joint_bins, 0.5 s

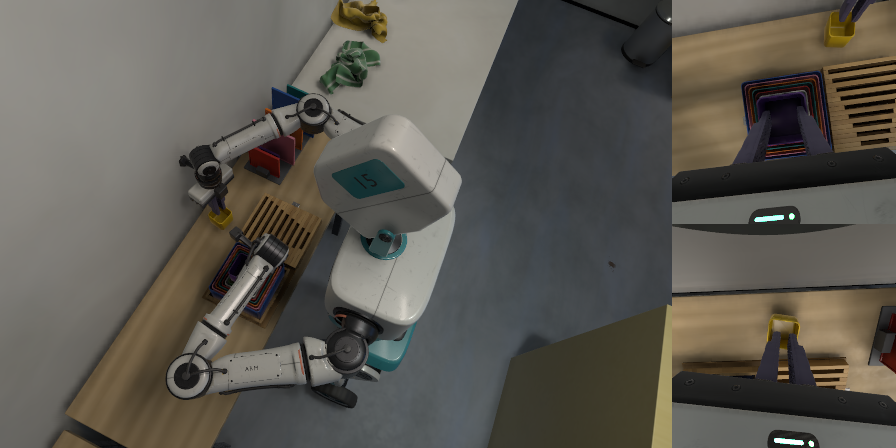R joints 97 10 -107 64 104 -79 64, 554 -52 943, 0 0 -100, -21 -98 0, 13. L joints 88 36 -83 135 73 -97 96, 374 105 999, 34 -1 -94, -2 -100 0, 42. Torso joints 398. Base. Camera 94 427 2172, 9 -43 -90, -91 -39 10

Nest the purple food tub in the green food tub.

128 128 128 128 128 128 128 26 123 128 116 127 116 136 129 100 129 128 128 128
